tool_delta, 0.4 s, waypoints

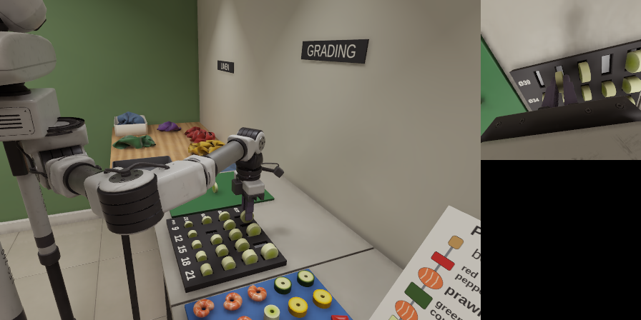R 33 443 714, 0 100 1, 37 0 -93, 11. Base. Camera 492, 1 36 93, 100 -3 0

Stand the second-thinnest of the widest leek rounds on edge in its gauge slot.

R500500517500500500498 B500500500
